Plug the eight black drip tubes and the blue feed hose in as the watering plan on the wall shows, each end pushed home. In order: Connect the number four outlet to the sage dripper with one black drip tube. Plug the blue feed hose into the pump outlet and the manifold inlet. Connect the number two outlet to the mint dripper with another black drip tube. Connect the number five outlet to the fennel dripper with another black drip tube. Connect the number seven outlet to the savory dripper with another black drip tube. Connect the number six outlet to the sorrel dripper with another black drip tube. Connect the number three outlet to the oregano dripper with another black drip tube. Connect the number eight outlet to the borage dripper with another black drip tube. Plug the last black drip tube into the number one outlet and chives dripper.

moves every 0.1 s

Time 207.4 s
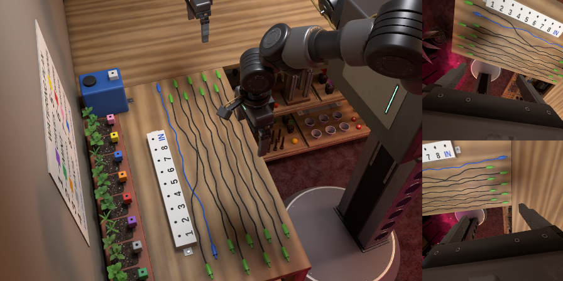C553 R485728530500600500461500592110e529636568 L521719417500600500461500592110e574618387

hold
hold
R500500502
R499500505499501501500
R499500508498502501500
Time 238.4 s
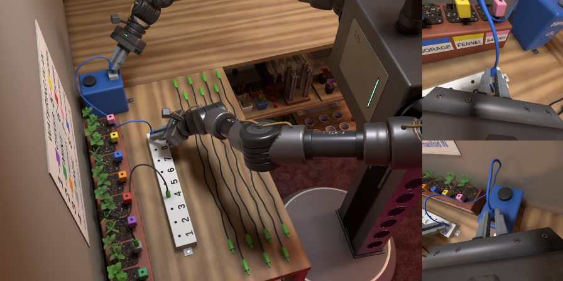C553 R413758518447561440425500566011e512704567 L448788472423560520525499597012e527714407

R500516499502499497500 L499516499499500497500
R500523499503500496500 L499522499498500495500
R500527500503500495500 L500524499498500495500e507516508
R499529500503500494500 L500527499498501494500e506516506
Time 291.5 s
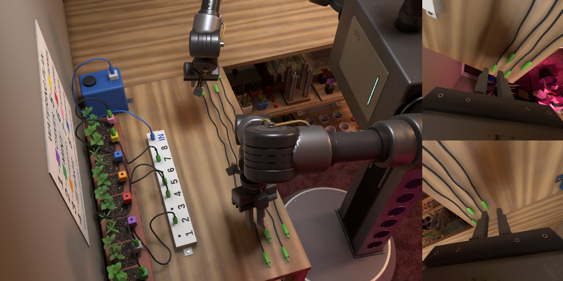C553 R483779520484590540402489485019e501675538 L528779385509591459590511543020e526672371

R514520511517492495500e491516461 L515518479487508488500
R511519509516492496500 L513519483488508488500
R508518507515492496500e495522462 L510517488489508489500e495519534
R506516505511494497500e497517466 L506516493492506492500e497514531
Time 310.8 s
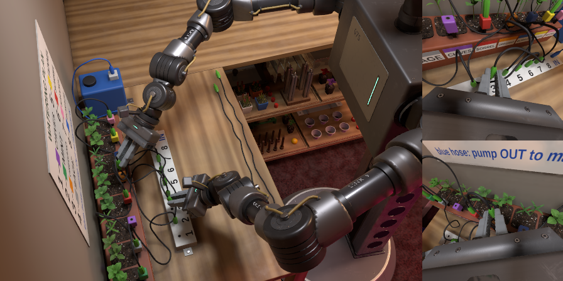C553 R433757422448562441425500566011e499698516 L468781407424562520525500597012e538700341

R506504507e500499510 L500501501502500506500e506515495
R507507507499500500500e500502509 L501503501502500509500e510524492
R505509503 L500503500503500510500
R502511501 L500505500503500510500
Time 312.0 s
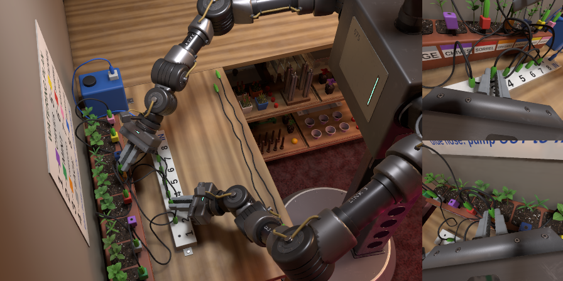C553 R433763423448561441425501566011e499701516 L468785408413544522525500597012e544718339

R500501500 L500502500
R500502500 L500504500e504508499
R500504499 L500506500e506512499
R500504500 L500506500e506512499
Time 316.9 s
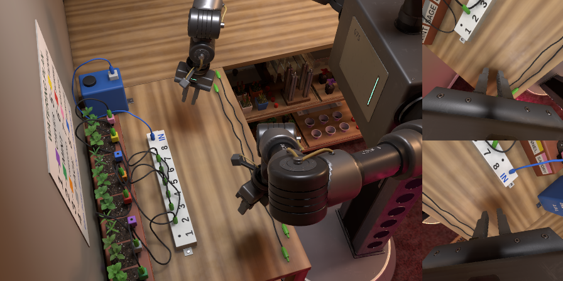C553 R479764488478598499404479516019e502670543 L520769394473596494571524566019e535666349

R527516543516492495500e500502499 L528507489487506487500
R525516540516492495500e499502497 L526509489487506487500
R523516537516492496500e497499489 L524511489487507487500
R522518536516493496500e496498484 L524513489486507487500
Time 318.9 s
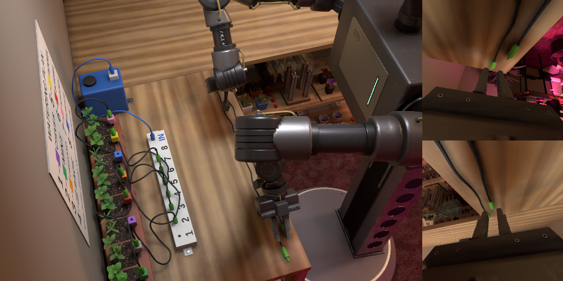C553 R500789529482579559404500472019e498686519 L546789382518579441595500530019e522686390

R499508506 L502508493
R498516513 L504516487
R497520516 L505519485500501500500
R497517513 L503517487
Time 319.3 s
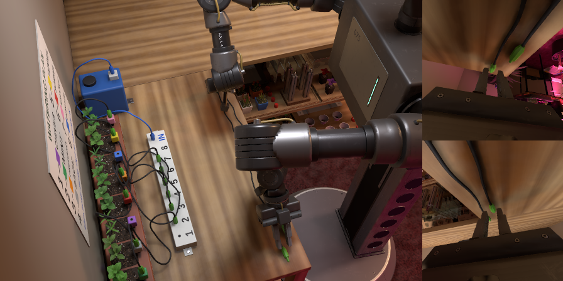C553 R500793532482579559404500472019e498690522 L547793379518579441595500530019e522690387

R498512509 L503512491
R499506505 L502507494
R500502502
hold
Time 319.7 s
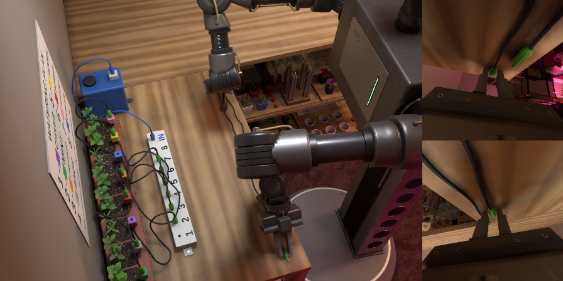C553 R499798535482579559404500472019e498693524 L548798376518579441596500529019e523694385

hold
hold
R500500499500500500481 L500500500500500500481
hold
hold
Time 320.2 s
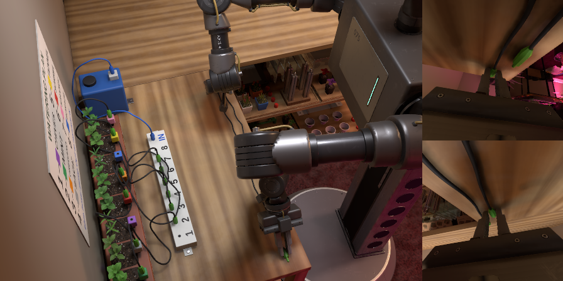C553 R499798535482579559404500472017e498693524 L548798376518579441596500529013e522693385

hold
hold
hold
R498489497499500500500 L495489502501499500500
R493471491498501500500 L485470504502498502500
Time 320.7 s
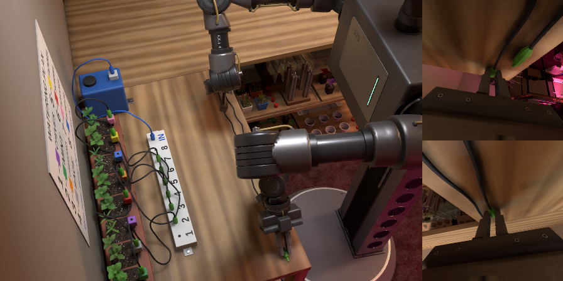C553 R499797535482579559404500471011e498692524 L547796376518579441596500529012e522692385

R488457486495503501500 L477456506504497504500
R486452482492505502500e504450515 L472452508506496506500e505444484
R484454481489506503500e507451519 L469454509508494508500e509444479
R481456480488506503500e510455521 L467456510509494508500e512449477
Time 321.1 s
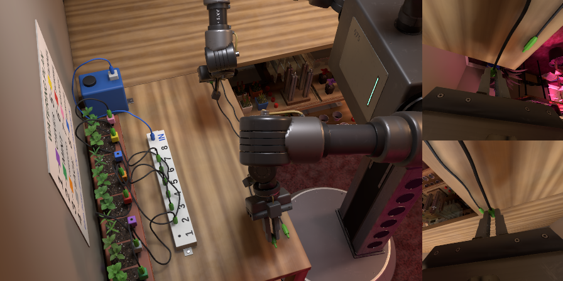C553 R493779528484584551403495477011e499673529 L536778379514585449593506535012e524671378

R478457479487506503500e512459522 L463457510509494509500e514454477
R476459478487506503500 L461460510509494509500e515460480
R474460477487507504500 L460462511509494509500e515466483
R472461475486507504500 L458463512509494509500e515471485
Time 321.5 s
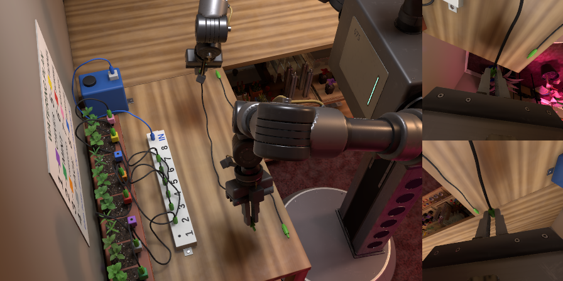C553 R484761518484592536402487488011e504658538 L520761382507592461589512544012e531654370

R471465473485507504500 L456465513509494509500e513476489
R470467471485507504500 L454466515510493510500e511480492
R469471471485508504500 L453469516510493510500
R469474470484508504500 L453471517510493510500
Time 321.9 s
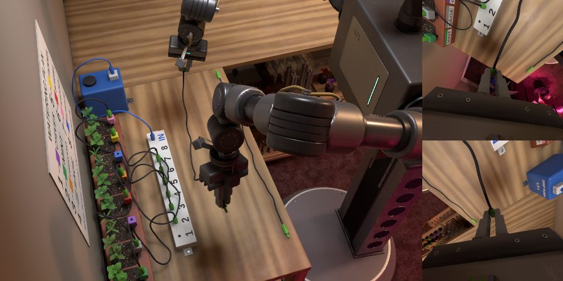C553 R473749508483596520402482500011e508651542 L504749387498596472583517553012e535645367

R470479470484508504500 L452473519510493510500
R471483470484508504500 L450475521511493511500
R474489471484508504500 L450478523511493511500e498499508
R476493471483508505500 L450480525511493512500
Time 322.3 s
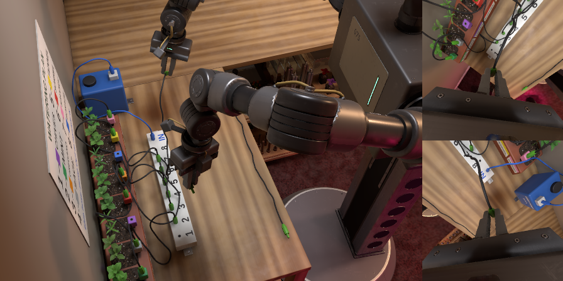C553 R460740494479598498404480518011e508652543 L481737395485598487573520565012e536644368

R478498472484508505500 L450483528511492512500
R481503473484508505500 L450487530512492513500
R483507473484507504500 L451491532513492513500
R486511474484507504500e497520509 L453495533513491513500
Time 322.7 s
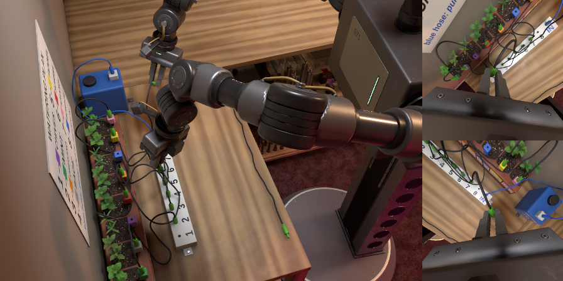C553 R453740483473594481407480531011e506659545 L463731405471596498563521575012e532648373

R489515475484508505500 L457500533513491513500
R492518476483508505500 L460504534513491513500
R494522478483508504500 L464507535513491513500e490523513
R496525480483508504500 L468512534512491513500e491524513
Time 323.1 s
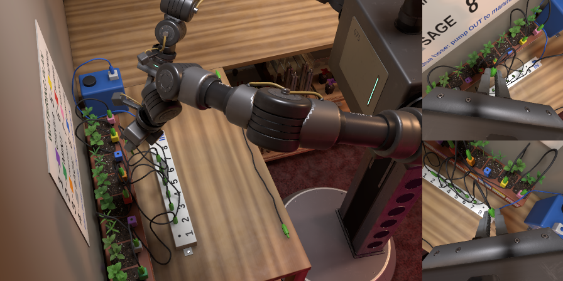C553 R449748472464585461413485547011e504670549 L443731420452587510547516587012e528657379

R498529481484508504500 L472516533513492513500e491527509
R501531483484508505500 L477520531513492513500
R503534484484508505500 L480523529513491513500
R503535487483508505500 L484527526513491513500
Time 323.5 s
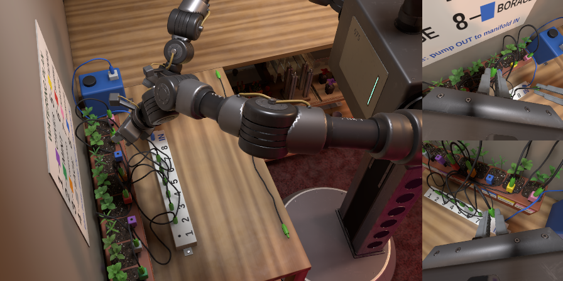C553 R448758465456574450419492558011e504686554 L433737430437576517536510593012e524669383

R504537490485506504500e506544508 L488531522512492512500
R505539494490504503500 L492535518509494510500
R506537495495503502500 L496535513506497506500
R505529497498501501500 L498530508503499503500
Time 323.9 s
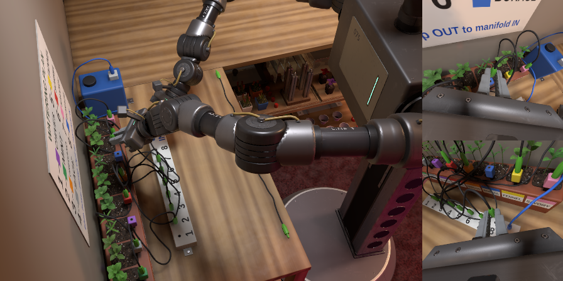C553 R450775462448562441425499566011e506703555 L427751439424562519525500597012e522684385

R503519499499500500500 L500521503e499514506
R502510500 L501511501
R501504500 L501503500
L501501500
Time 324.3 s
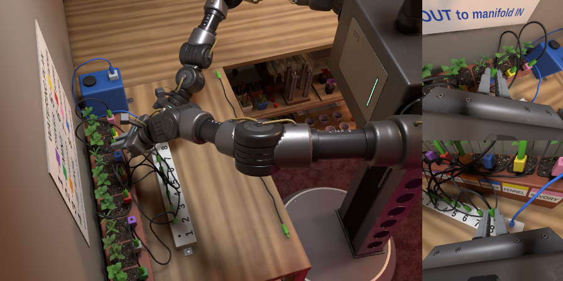C553 R451781462448562441425500566011e507707555 L427757440424561520525500597012e522688386

hold
hold
hold
R501506500 L501507501
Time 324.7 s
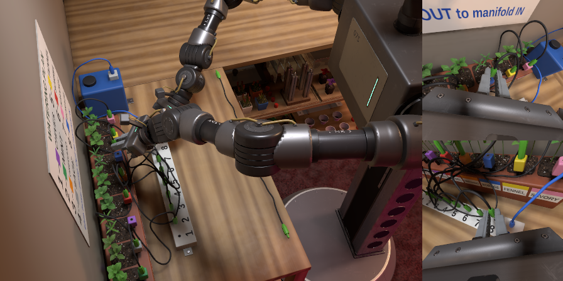C553 R451781461448562441425500566011e507707555 L427757440424561520525500597012e522688386

R501513500500500501500e501507496 L502513501
R501515500 L502515500
R500512500 L500512500
R501512500 L500512500
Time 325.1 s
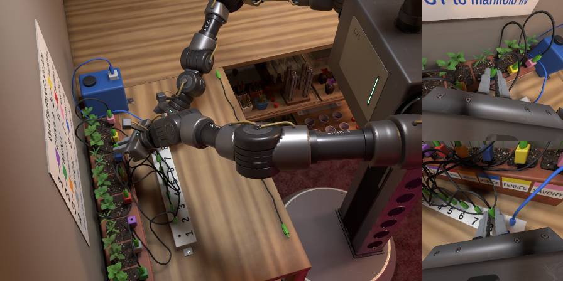C553 R451786462448561441425499566011e507710553 L428763440424562520525500597012e522692387

R500511500 L500511500
R500508500 L501508500
hold
hold
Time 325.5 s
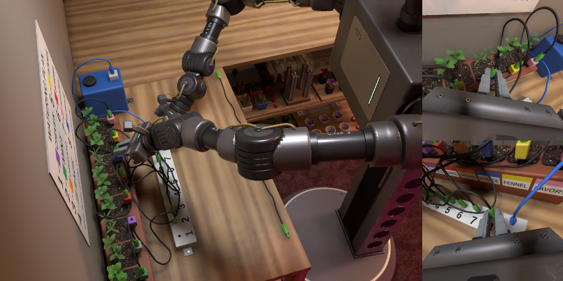C553 R451788461447560440425499566011e508712553 L428765440423560520525500597012e522694388

hold
hold
R500512500501500498500 L500512500499500497500
R500519500502500497500 L500520500499500495500
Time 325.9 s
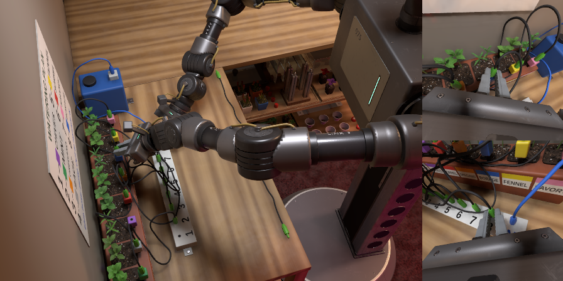C553 R451789461447560441425499566011e508713553 L428765440423561519524500597012e522695388

R500523500503500496500 L500525500499500495500
R500526500 L500529500499501494500
R500527500504499495500 L500526500498501494500
R500528500 L500527500498501493500
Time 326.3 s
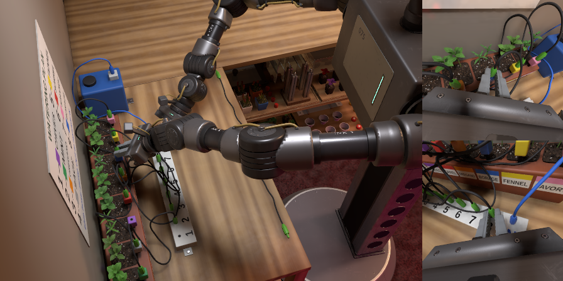C553 R451789461446560441425499567011e508714551 L428766440423560519524500597012e523698390

L500528500
R500524500 L500526500
R500511500502499496500e497496498 L500513500499501496500
R501499500501499498500e498491504 L500500500499501498500e499489495
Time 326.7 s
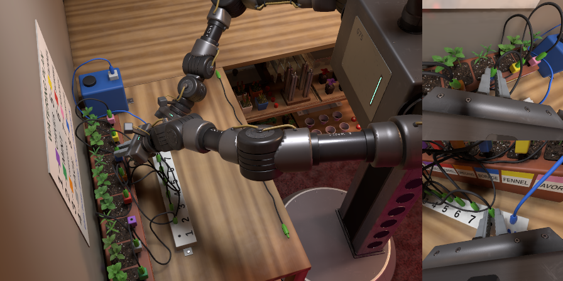C553 R451790461447561441425500566011e508714551 L428766440423560519524500597012e523697389

R501497500500499499500 L500497500e499488498
R501496500
L501497501
L501497501500500501500
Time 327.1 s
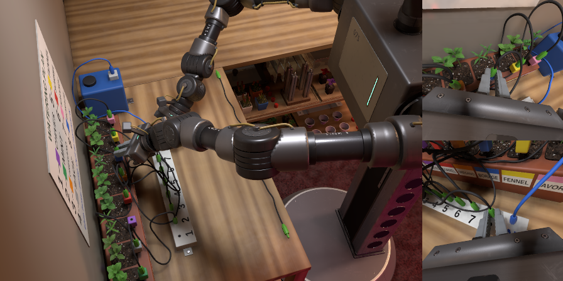C553 R451790461448561441425500566011e507713552 L427766440424562519525500597012e522695388

hold
hold
R501496500500500500510 L501497501501500501510
R501496501500500500508 L501497501501500501508
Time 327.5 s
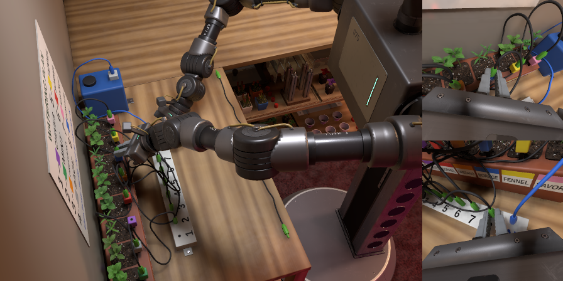C553 R451790461448562441425500566011e507712552 L427766440424562520525500597012e522695388

hold
R501496501499500501500
hold
hold
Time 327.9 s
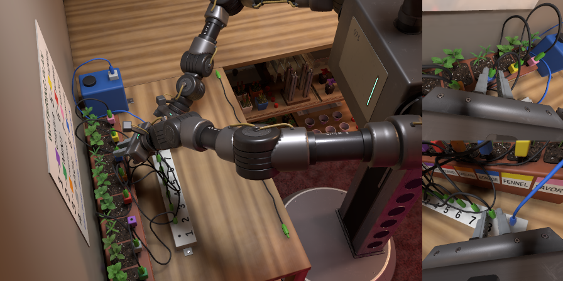C553 R451789461448561441425500566019e507712552 L427766441424561520525500597020e522694388

R502501500 L501500498
L500501498
R506495506501500500500 L508496496499500499500
R516483518503499499500 L525486493497501497500
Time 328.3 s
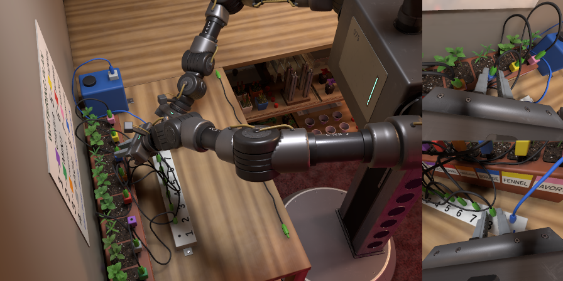C553 R452788463448562441425499566019e508712554 L430765439424562519525500597020e522694387

R523474527507496498500 L539479489494504495500e500464472
R525474527512493497500 L543482489491507491500
R524479526515492496500 L541489488489508488500
R522483527516492496500e501461511 L541494487488508487500
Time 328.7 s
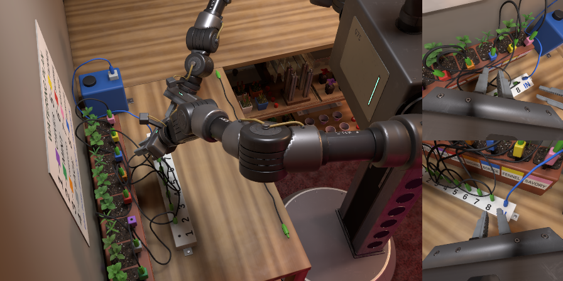C553 R462778475455573448419492558019e509699563 L447758435435574518534508594020e523680377

R522485530517491495500 L543497487487508487500
R523485531517491495500 L547498486487508487500e505471496
R525485533517491495500 L550499485487509487500e505472498
R525487535517492496500 L551501484487509487500
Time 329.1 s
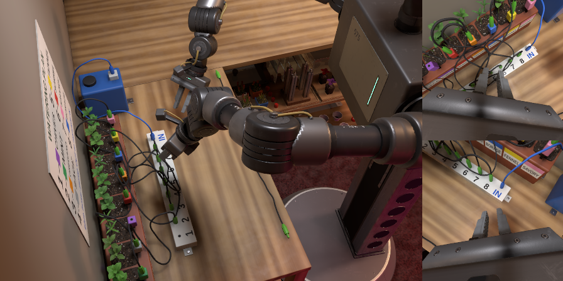C553 R470772486464584459413485546019e511684567 L463757431448585512546516588020e525668375

R524490535517492495500 L552504483487509487500
R523492535517492495500 L552506482487508487500
R523494535517491495500 L553508481487508487500e503486504
R524496537517491495500 L554509480487508486500e503487505
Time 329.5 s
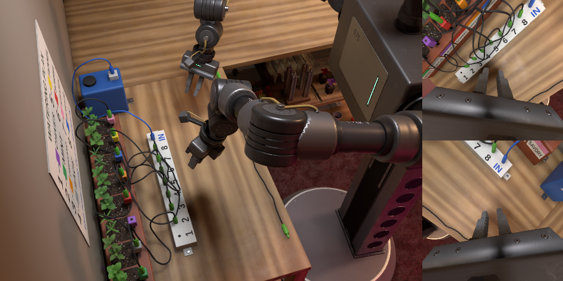C553 R480768502473594478407480530019e513675570 L487759424467594500561521577020e527662374

R524499537517491495500 L554510480487508487500e502490506
R523501538517491496500e502492500 L554513480487508487500e500496508
R521504536517491496500e500498500 L552515480487508487500e498501511
R521507536517492495500e498500498 L551517480487509486500e497505513
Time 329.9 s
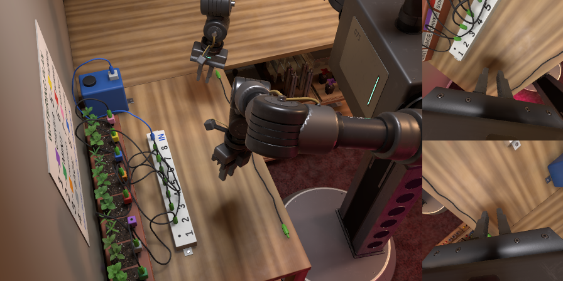C553 R489769517479598497403480513019e515671571 L509764416483598487573521565020e527660377

R520509535517492495500 L549518480487509486500e496508515
R519510534517492496500 L547519481487508487500e496509520
R518512532517491496500 L545519481487508487500e495514521
R516514531517491495500 L543520482487508487500
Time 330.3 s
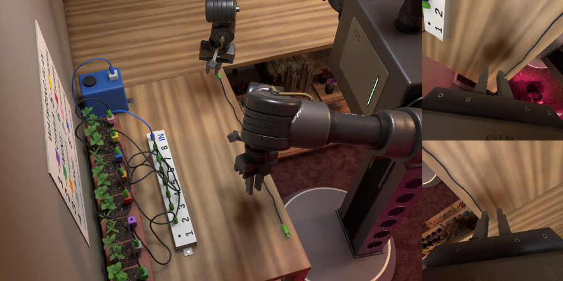C553 R495772529483597516401483499019e513671568 L526771410497596473582518554020e525663384

R515516529517492495500 L539520483487508487500
R513518526517492496500e484508475 L534521484488508488500
R511518523516492496500e483511470 L530521486488509488500
R509518520516491496500e483515469 L527521487487509487500
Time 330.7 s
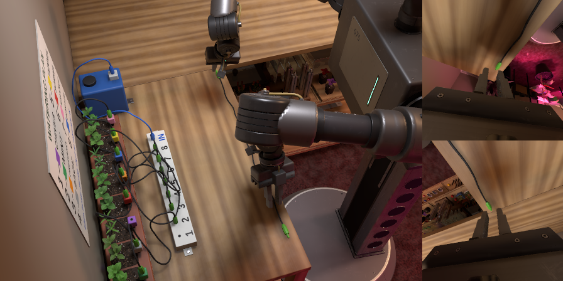C553 R500780542485591539402492482019e507675559 L542781403511588454591509539020e523674393

R507518516515492496500 L520519490488508488500
R505518513514493497500 L515517492489507490500
R503515509511495498500 L510515495492505492500
R502511504506497498500 L505512497496503496500
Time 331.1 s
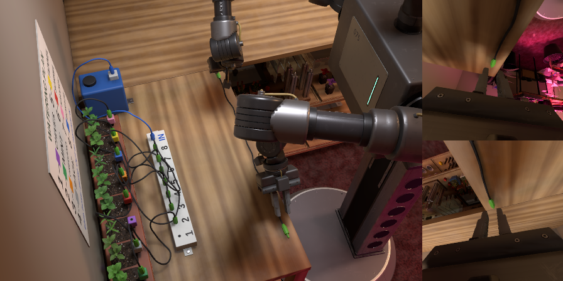C553 R502787547484584552404499473019e502683548 L547787401518580443595501531020e523685403

R502507501503499499500 L502508498498501498500
R501504500 L501504499
L500501500500500500500
hold
hold
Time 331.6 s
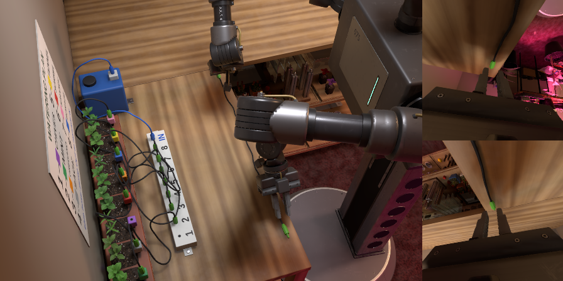C553 R502789547484583554404500472019e502686546 L548789400519579441595500530020e523687405

R499508506 L502508494
R497517511 L503517487
R497521514 L504520485500501500500
R496518512 L503517487
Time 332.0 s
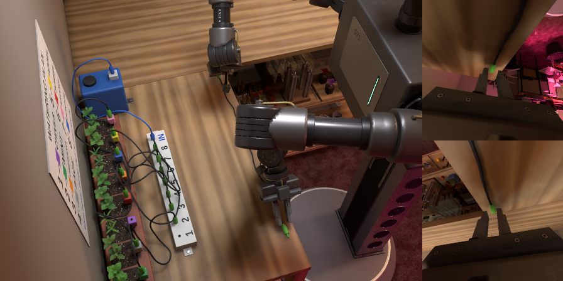C553 R501794550484583554404500472019e502690549 L549794396518579441595500530020e523692402

R498512508 L503512491
R499507504 L502507494
R500503501
hold
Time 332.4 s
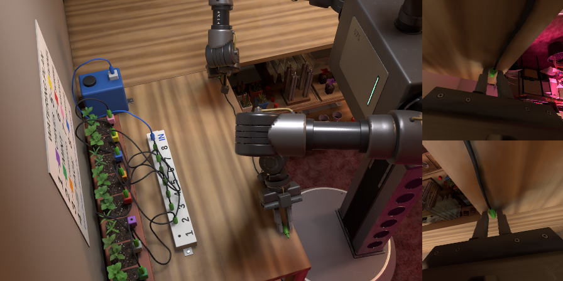C553 R500798553484583554404500472019e503693550 L550798394518579441596500529020e523695401

L500500500
hold
hold
R500499500500500500481 L500500500500500500481
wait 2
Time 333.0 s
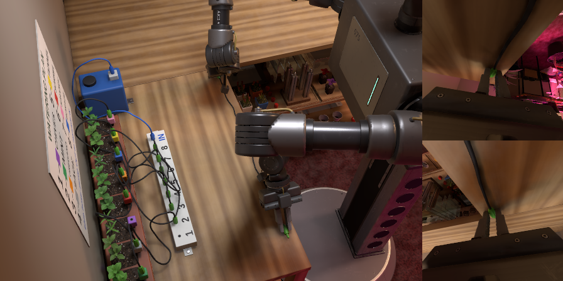C553 R500798553484583554404500472012e503693551 L550798394518579441596500529012e523695401

hold
R497489495499500501500 L497491501e499489502
R489470488497501501500e500472500 L491475503501499501500e498473499
R482456481494504502500 L485463504503498503500e498459490
